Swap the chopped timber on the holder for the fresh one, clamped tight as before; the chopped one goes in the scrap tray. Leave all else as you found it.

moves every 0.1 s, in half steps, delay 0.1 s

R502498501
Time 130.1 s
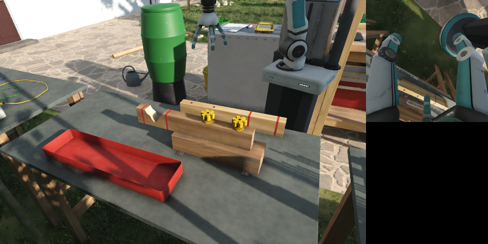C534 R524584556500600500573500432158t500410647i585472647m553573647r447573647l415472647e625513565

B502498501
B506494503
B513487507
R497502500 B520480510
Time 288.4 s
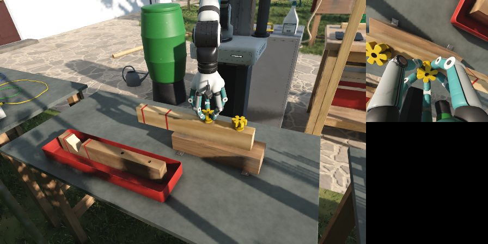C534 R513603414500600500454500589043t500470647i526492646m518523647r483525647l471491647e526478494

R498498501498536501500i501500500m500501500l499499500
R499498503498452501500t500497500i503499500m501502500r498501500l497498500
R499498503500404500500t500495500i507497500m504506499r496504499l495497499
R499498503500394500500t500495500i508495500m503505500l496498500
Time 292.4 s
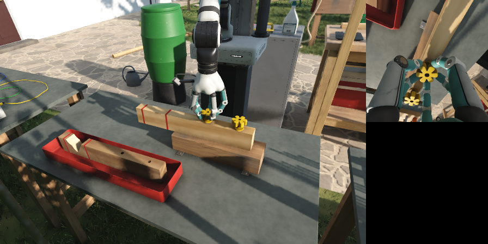C534 R513603414500600500588500547039t500471647i528491647m516523647r485520645l474493646e526478494

R499498503500608500500r509490494
R499498503500608500500l515501494
R499498503500608500500
R499498503500608500500
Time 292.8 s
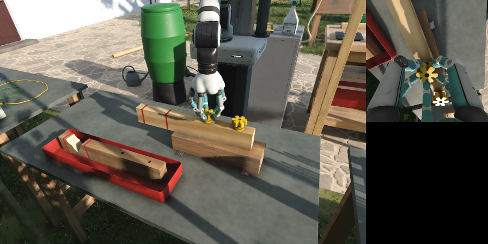C534 R513603414500600500595500470039t500471647i528491647m516523647r485520645l474493646e526478494

R499498503500608500500
R499498503500608500500
R499498503500606500500
R499498503500606500500m492485493r509491495
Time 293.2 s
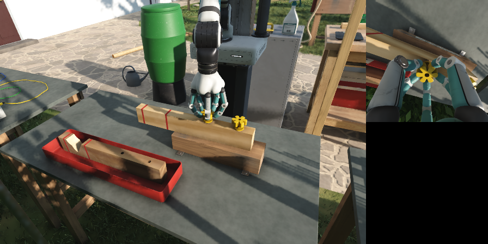C534 R513603414500600500546500411039t500471647i528491647m516523646r485520645l474493646e526478494

R499498503500608500500
R499498503500608500500
R499498503500608500500
R499498503500608500500i483507492l515500493
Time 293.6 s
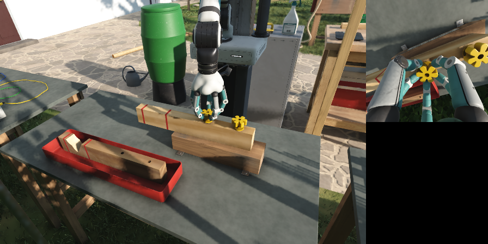C534 R513603414500600501469501405039t500471647i528491647m516523647r485520646l474493646e526478494

R499498503498608501500
R499498503498608501500
R499498503500608500500
R499498503499608498500
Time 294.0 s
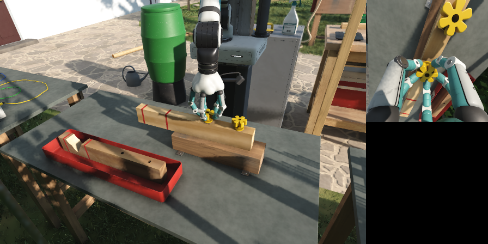C534 R513603414500600500406500465039t500471647i528491647m516523647r485520646l474493646e526478494

R499498503499608498500
R499498503500608500500i483507492r510492494l515499493
R499498503500608500500
R499498503500608500500t500508497i489505496m495490496r506495497l510500497
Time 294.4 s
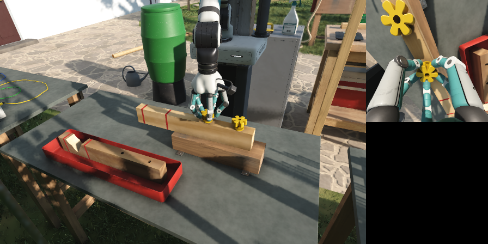C534 R513604414500600500406500533039t500471647i528491647m516523647r485520646l474493646e526478494

R499498503500608500500t500502499i497501499m499497499r501499499l502500499
R499498503500608500500t500499500i501500500m500501500r499500500l499500500
R499498503500608500500r499500500
R499498503500592500500t500499500m500501500r499500500l500499500
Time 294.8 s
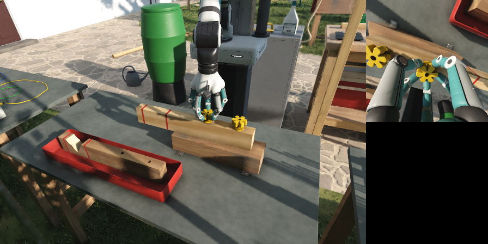C534 R513603414500600500458500591042t500469647i530490647m517524647r484521646l473493646e526478494

R499498503500520500500t500499500i501500500r499501500l499499500
R499498503500440500500t500496500i503499500m502503500r497503500l497498500
R499498503500400500500t500494499i506498499m505505499r495509500l493497500
R498498501499392498500t500496500i504498499m506505499r495510500
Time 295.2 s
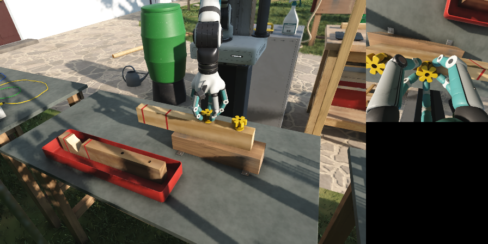C534 R513603414500600500447500585049t500465647i532490647m519527647r481524646l470491646e526478494

R498498501499392498500m503503499r496509500
R499498503500392500500m501501500r499503500
R499498503500392500500i499500500r500500501
R499498503500392500500i499500500m499499500l500499500
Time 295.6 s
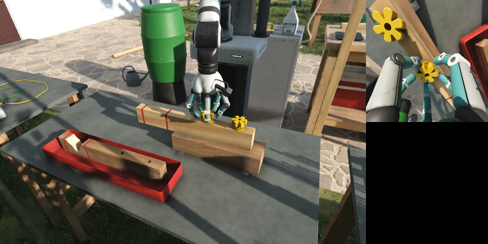C534 R513603414500600500405500530058t500464647i535489647m522530646r478531646l466490646e526478494

R498498504500394500500r501498500
R499498503500394500500
R499498503499392498500
R499498503499392498500
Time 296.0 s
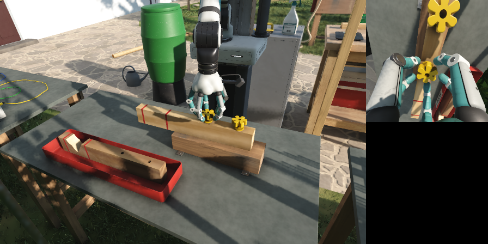C534 R513603414500600500411500454056t500464647i534489647m521529646r479529646l466489646e526478494

R499498503500392500500
R499498503500392500500
R499498503500394500500
R497498502498394501500
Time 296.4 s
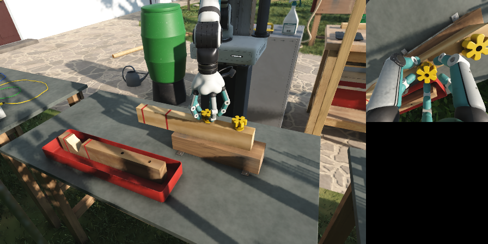C534 R513604414500600500471500404056t500464647i534489647m521529646r479529646l466489646e526478494

R498498501498392501500
R499498503500392500500
R499498503500392500500
R499498503500392500500
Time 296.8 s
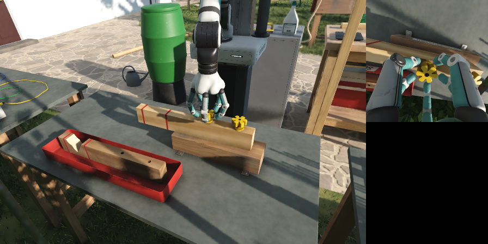C534 R513604414500600500548500412056t500464647i534489647m521529646r479529646l466489646e526478494

R499498503500394500500
R499498503500394500500
R499498503500392500500
R499498503500392500500
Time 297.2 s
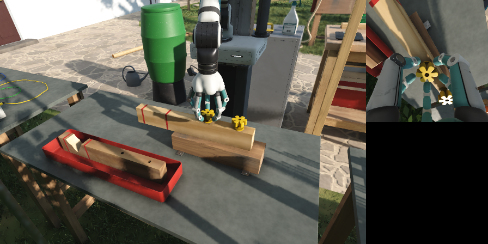C534 R513604414500600500596500473056t500464647i534489647m521529646r479529646l466489646e526478494

R499498503500392500500
R499498503500392500500
R499498503500392500500t500502499
R499498503499394498500t500505499i496502500m498497500r502497500l504501500
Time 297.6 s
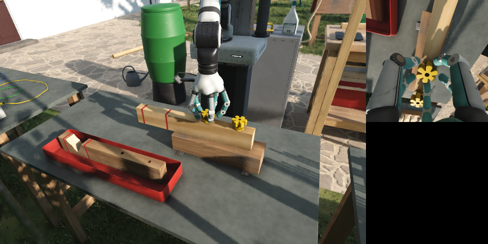C534 R513604414500600501587500550056t500464647i534489647m521529646r479529646l466489646e526478494

R499498503499394498500t500506499r503496500
R498498504498420501500t500504500i495502500m498497500l504502500
R499498503498462501500t500504500i495501500m498497500r503496500l505502500
R499496503t500504500i495501500m498497500r503496500
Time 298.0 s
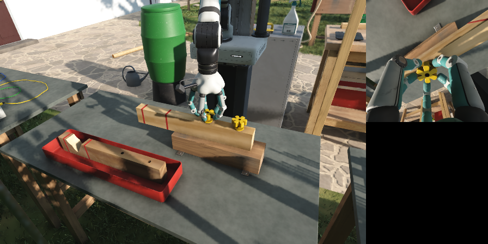C534 R513604414500600500539500592047t500469646i530490647m519527646r481526646l470490647e526478494

Rt500504500i495501500m498497500l505501500
Rt500504500i499500500m501500500r500501500l501500500
R499498503500528500500t500502499i496502498m498497499r503496498l505501498
R499498503500570500500t500505497i490504495m494492496r507491495l510503495
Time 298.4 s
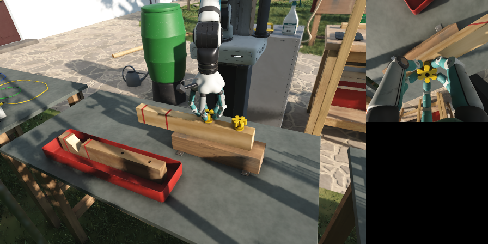C534 R513603414500600500540500592044t500473647i528491647m519526647r482525647l472491647e526478494

R499498503500598500500t500508495i484506492m490487493r510485492l515505492
R499498503500608500500t500508496i485507492m490488493l515505493
R499496503500608500500i486508493
R499496503500608500500l514506494
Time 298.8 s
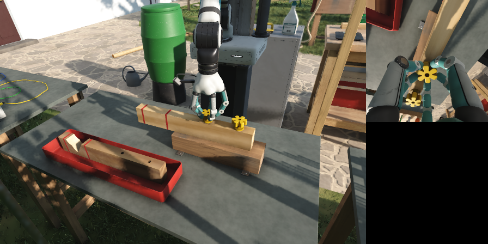C534 R513604414500600500594500535040t500474645i526490646m518523646r483524646l474491646e526478494

R499496503500608500500
R499496503500608500500
R499496503500608500500i487509493
R499496503500608500500
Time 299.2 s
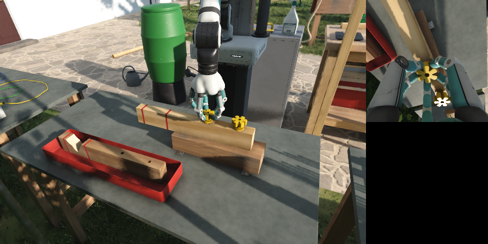C534 R513604414500600500590500457040t500474645i526490646m518523646r483524646l474491646e526478494

R499496503500608500500
R499496503500608500500
R499496503500608500500
R499496503500606500500
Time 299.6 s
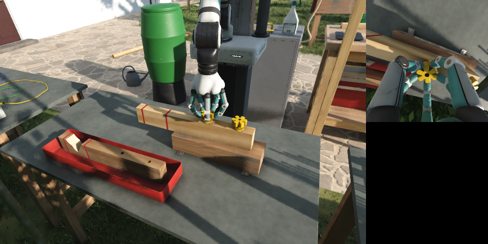C534 R513604414500600500533500405040t500474645i526490646m518523646r483524646l474491646e526478494

R499496503500606500500
R499496503499608498500i487510493m490489494r508486493l514507493
R499496503499608498500
R499496503500608500500
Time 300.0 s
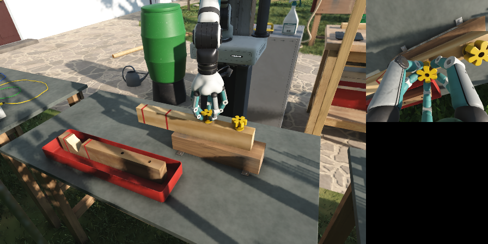C534 R513604414500600500465500406040t500475645i526490646m517524646r483523646l474491646e526478494

R499496503500608500500
R499496503500608500500
R499496503500608500500
R499496503500608500500t500506498l513508494
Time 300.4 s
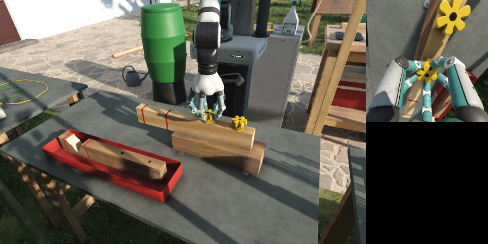C534 R513604414500600500405500469040t500475645i526491646m517524646r483523646l474491646e526479494

R499496503499608498500
R499496503499608498500
R499496503500608500500
R499496503500608500500t500503499i493505497m494493497r505492497l508504497
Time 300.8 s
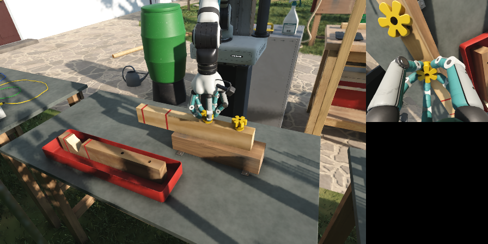C534 R513604414500600500411500546040t500475645i526491646m517524646r483524646l473491646e526479494

R499496503500606500500t500501500i499501500m499499500r501499500l501500500
R499496503500606500500t500499500i501500500m500501500r499500500l499500500
R499498503500608500500m500501500r499500500
R499498503500582500500t500499499i501500499m500501499r499500499l499500499
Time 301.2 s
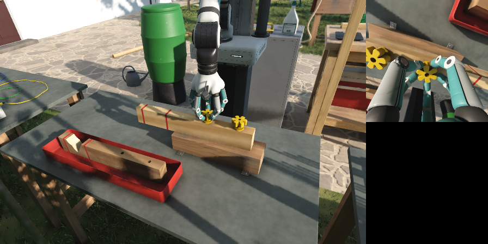C534 R513604414500600500461500592043t500474646i527490647m518525646r482525647l472491647e526478494

R499498503500504500500t500499499m500501499r499500499
R499498503498430501500t500495500i504499500m502503500r497503500l496499500
R499498503498398501500t500492501i506499500m504504500r497505500l494498500
R500498504500394500500t500491501r497505500l494498500
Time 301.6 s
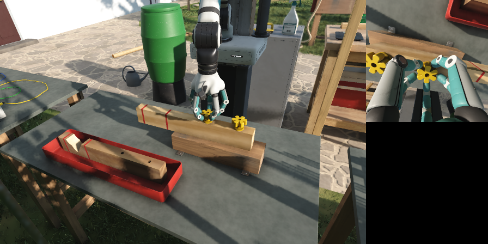C534 R513604414500600500452500588048t500470645i529489646m519527646r480526646l470490646e526478494

R499498503500394500500m502502500r499502500l497499500
R499498503500394500500t500498500m500500501
R498498504500394500500r501499500
R498498504500394500500
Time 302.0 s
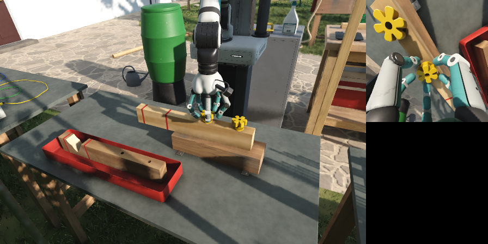C534 R513604414500600500404500528058t500463646i533489646m522530646r478530646l466489646e526478494

R498498501500394500500t500500501i501500501
R498498501500394500500
R499498503500394500500
R499498503499394498500
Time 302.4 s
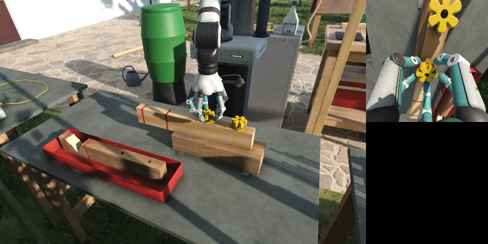C534 R513604414500600500412500452056t500463647i534489647m521529647r479529646l466489646e526479494

R499498503499394498500
R499498503500394500500
R499498503500394500500
R499498503500394500500
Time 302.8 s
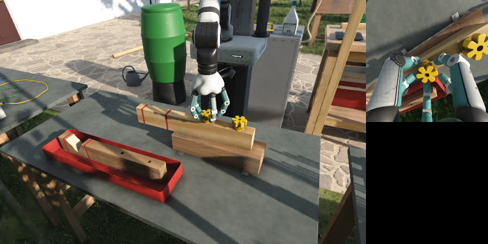C534 R513604414500600500472500404056t500463647i535489647m521529647r479529646l466489646e526478494

R499498503500394500500
R499498503498394501500
R499498503498394501500
R499498503500394500500
